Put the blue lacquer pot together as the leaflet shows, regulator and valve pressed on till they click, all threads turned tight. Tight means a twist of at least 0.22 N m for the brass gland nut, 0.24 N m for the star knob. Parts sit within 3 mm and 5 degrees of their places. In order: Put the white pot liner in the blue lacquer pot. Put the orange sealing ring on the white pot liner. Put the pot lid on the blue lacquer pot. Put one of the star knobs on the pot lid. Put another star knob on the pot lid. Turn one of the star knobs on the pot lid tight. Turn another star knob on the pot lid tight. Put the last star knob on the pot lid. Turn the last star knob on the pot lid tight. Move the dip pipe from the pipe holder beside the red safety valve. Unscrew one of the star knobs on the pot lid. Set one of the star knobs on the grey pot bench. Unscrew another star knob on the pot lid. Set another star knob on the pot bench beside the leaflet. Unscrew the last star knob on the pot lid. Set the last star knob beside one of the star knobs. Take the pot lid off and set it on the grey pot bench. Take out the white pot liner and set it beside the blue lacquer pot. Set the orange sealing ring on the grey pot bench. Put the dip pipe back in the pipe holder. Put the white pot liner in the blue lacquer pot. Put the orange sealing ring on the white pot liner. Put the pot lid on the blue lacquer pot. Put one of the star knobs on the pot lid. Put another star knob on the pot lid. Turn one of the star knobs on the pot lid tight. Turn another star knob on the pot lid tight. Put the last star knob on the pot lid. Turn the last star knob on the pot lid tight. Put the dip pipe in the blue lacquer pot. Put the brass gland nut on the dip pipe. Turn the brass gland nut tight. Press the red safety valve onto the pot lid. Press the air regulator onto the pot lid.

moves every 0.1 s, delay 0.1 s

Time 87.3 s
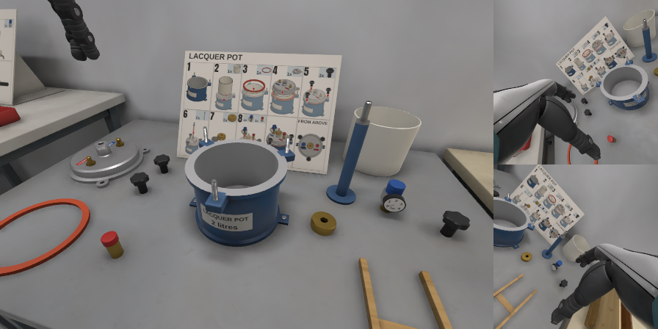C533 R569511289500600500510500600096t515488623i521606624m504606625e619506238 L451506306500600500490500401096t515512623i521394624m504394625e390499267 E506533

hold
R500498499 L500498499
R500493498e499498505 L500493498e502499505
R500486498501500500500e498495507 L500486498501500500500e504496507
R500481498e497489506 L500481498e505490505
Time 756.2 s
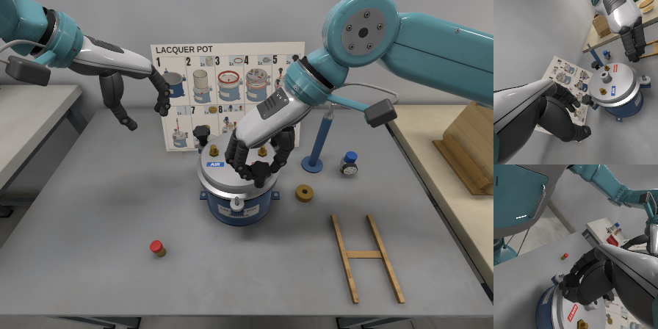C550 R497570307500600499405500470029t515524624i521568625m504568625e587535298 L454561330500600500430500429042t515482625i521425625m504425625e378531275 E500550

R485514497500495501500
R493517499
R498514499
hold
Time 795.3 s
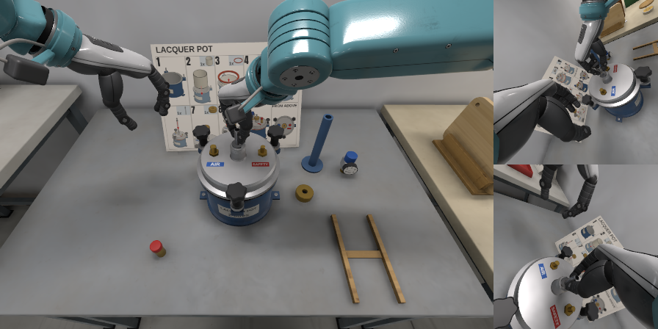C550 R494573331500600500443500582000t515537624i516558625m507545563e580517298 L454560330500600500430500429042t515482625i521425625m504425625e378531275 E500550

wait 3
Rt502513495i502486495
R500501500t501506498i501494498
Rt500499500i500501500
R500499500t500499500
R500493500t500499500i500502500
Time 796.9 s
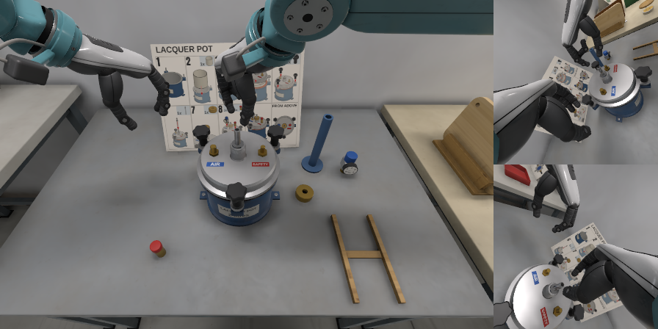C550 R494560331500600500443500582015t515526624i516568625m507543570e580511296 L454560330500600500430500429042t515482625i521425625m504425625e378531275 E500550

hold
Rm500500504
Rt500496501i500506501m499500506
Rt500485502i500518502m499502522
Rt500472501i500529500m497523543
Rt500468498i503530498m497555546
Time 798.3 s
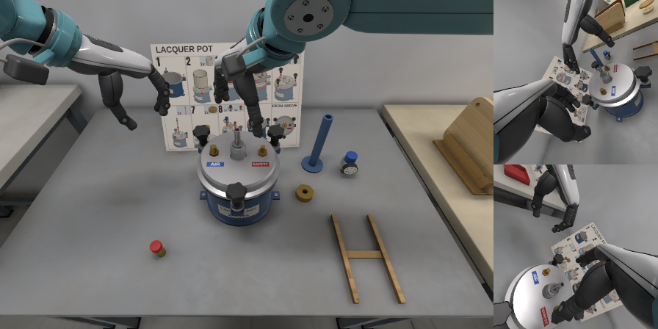C550 R496560331500600500445500584096t515490623i521605624m504605625e582511295 L454560330500600500430500429042t515482625i521425625m504425625e378531275 E500550

R534511500500514500500t500515501i500486501m500488500e523498490
R540513500500516500500t500506500i500488500m500488500
R542516501500517500500t500506500i500490500m500489500
R543519501500517500500t500505500i500499500m500499500
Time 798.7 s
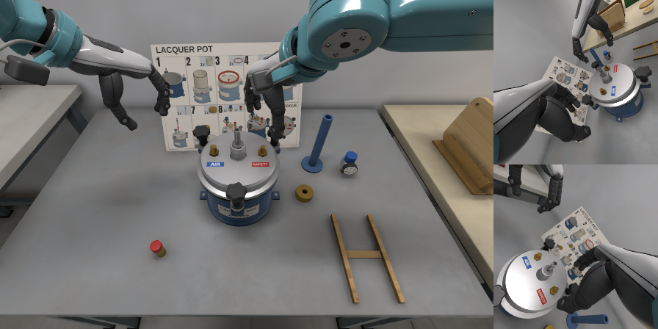C550 R512566331500600500466500594067t515506624i521588625m504588625e593512291 L454560330500600500430500429042t515482625i521425625m504425625e378531275 E500550

R542524500500517500500t500502500i500499500m500499500
R538529500500516500500t500502500i500499500m500499500e520514491
R533533501500514499500t501507500i500493500m500495500e517514493
R526535501500511499500t500501500i501500500m500499500e512515496
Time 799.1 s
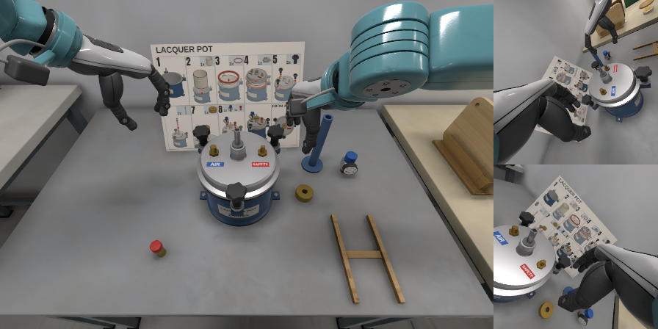C550 R529578332500600500489500599060t515511624i521585625m504586625e602518287 L454560330500600500430500429042t515482625i521425625m504425625e378531275 E500550

R519535500499508500500t500499500i500499500m500498500
R513536500499505500500i500501500
R510537500500504499500m500499500
R507538500
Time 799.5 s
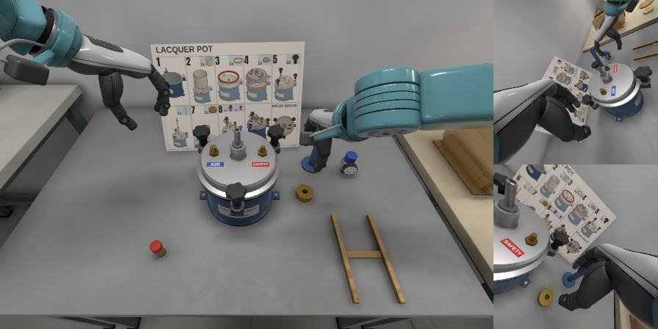C550 R535591332500600499497501600059t515510624i521585626m504584625e605527287 L454560330500600500430500429042t515482625i521425625m504425625e378531275 E500550

R504538500500502500500e498519504
R502538500e496518505
R500536500e495519505
R500531500e497519503
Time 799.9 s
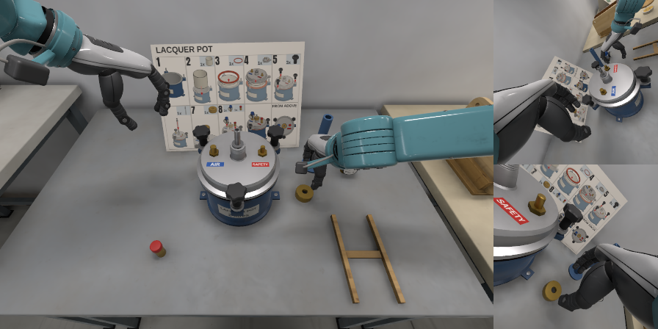C550 R536609332500600499500501600060t515510624i521584626m504584625e603535289 L454560330500600500430500429042t515482625i521425625m504425625e378531275 E500550

R500522500e497513502
R500512499
R500504500
hold
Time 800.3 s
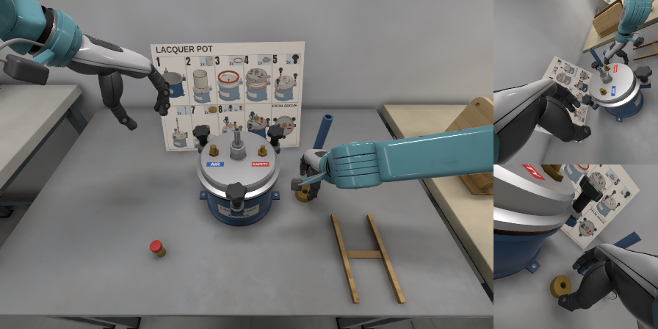C550 R536615332500600500500500600060t515510624i521584626m504584625e602538289 L454560330500600500430500429042t515482625i521425625m504425625e378531275 E500550

hold
hold
R500505500t500501500
R500511500t500505500i500497500m500498500
R500514500t500502500i500498500
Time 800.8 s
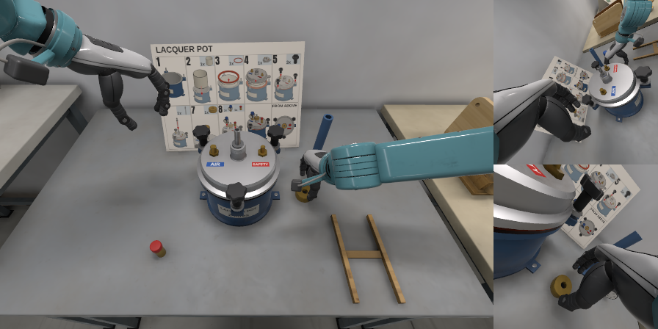C550 R536617332500600500500500600058t515511624i521584626m504584625e602540289 L454560330500600500430500429042t515482625i521425625m504425625e378531275 E500550

R500515500t500503500m500499500
R500515500501500500500t500508500i500495500m500497500
R500513499t500501500i500499500m500499500
R500508499t500507500i500495500m500497500
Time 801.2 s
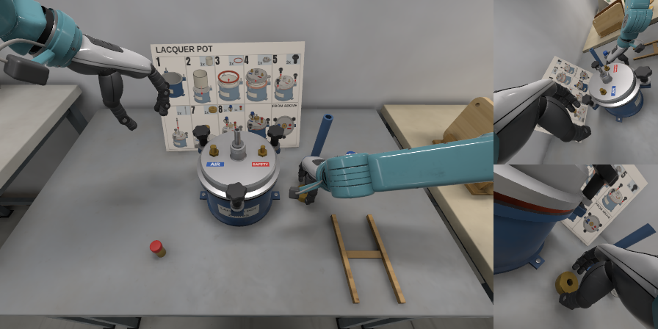C550 R536623332500600500500500600050t515516624i521580626m504582625e601544290 L454560330500600500430500429042t515482625i521425625m504425625e378531275 E500550

Rt500497500i500501500m500499500
hold
Rt500495500
Rt500498500
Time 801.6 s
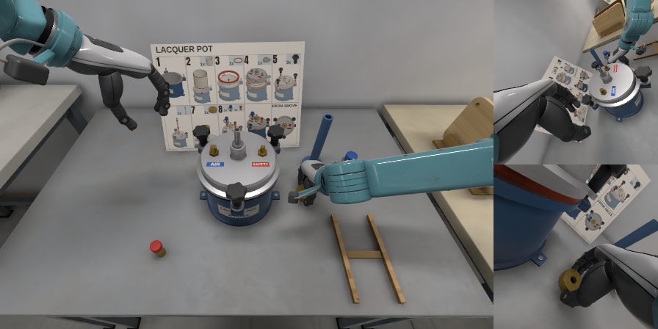C550 R536624331500600500500500600052t515514624i521581626m504580625e601544290 L454560330500600500430500429042t515482625i521425625m504425625e378531275 E500550

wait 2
Rt500505500i500495500m500495500
hold
Rt500505500i500495500m500495500
Rt500504500i500495500m500495500
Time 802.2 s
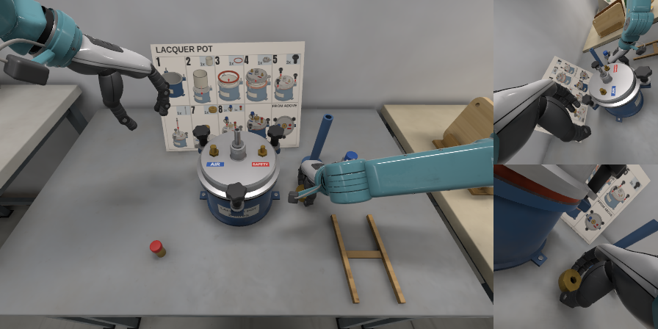C550 R536624331500600500500500600044t515517625i521576626m504576625e601544290 L454560330500600500430500429042t515482625i521425625m504425625e378531275 E500550

Rt500499500i500494500m500495500
Ri500499500m500495500
Rt500505499i500497499m500499499
Rt501516497i500493498m500499499
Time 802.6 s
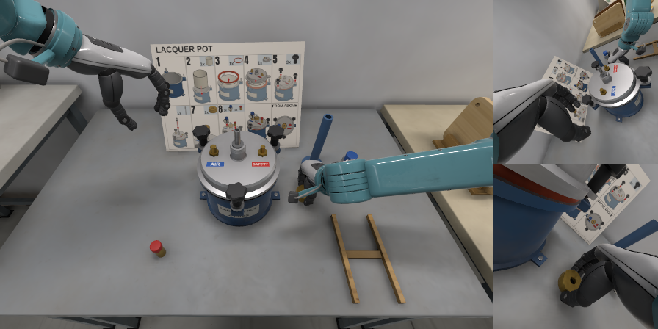C550 R536624331500600500500500600042t515516625i521574626m504572625e601544290 L454560330500600500430500429042t515482625i521425625m504425625e378531275 E500550

Rt502523495i500488497m500496498
Rt502522495i500487497m500494498
R500494500i499485497m500493498
R500486500e500488501
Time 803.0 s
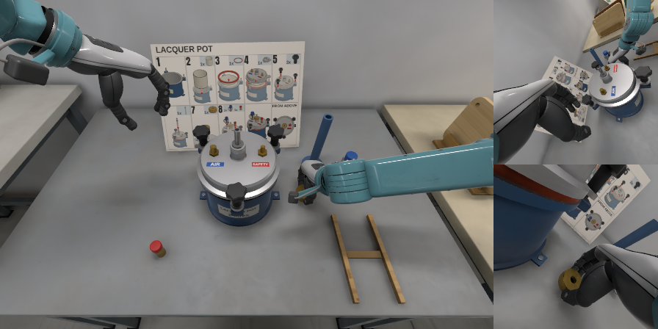C550 R536623331500600500500500600038t515520624i522574625m504572625e601544289 L454560330500600500430500429042t515482625i521425625m504425625e378531275 E500550

R500477501
R499470500t501521496
R499467499500499500500
R498467497500498500500
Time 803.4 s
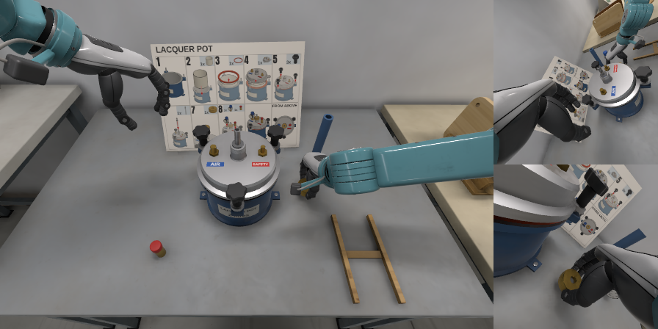C550 R536614331500600500499500600038t515520624i521573625m504572625e603537289 L454560330500600500430500429042t515482625i521425625m504425625e378531275 E500550

R496468495500497500500
R494468494500496500500e502480497
R491467491499494499500e500478498
R486465486499491499500e501477497
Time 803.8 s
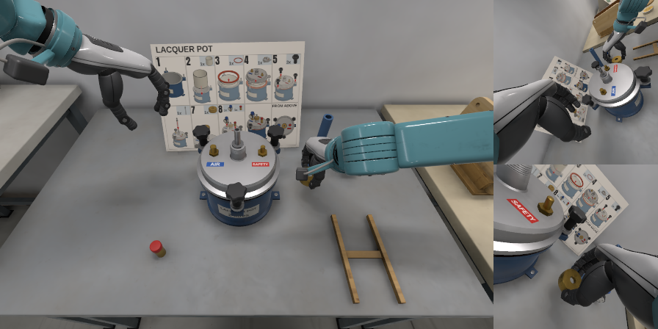C550 R534600329500600501494499600038t515520624i521573625m504572625e604529287 L454560330500600500430500429042t515482625i521425625m504425625e378531275 E500550

R481464480500487500500e501478496
R477465475500483500500e498480497
R474468475500481500500e497481498
R472472478499481500500e493482501
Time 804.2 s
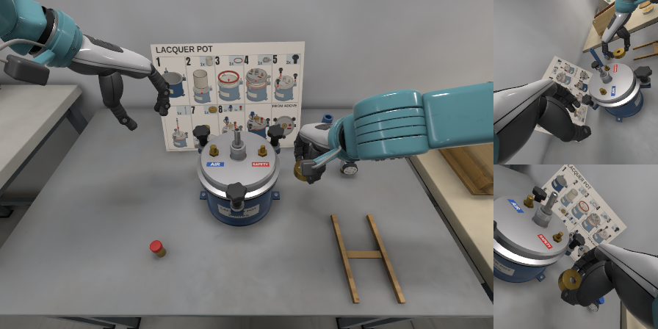C550 R526585320500600501474499597038t515520624i521573625m504572625e604520286 L454560330500600500430500429042t515482625i521425625m504425625e378530275 E500550

R472473484499481500500e490482503
R472475491499481500500e490485503 Le500500500
R472473500500481501500e488486503
R473474506500481501500
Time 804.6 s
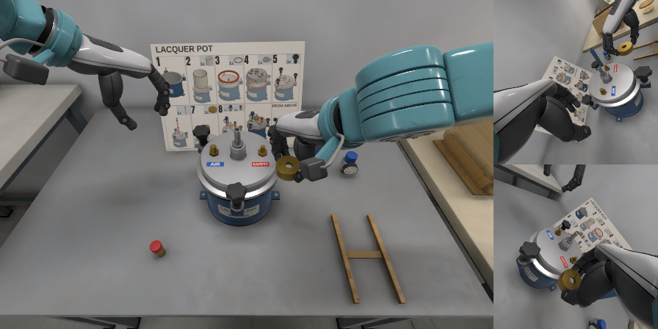C550 R514574315501600500448500586038t515520624i521573625m504572625e599514287 L454560330500600500430500429042t515482625i521425625m504425625e378531275 E500550

R473474515500481500500
R472474522500481500500
R473474525500481500500
R474475526500481501500
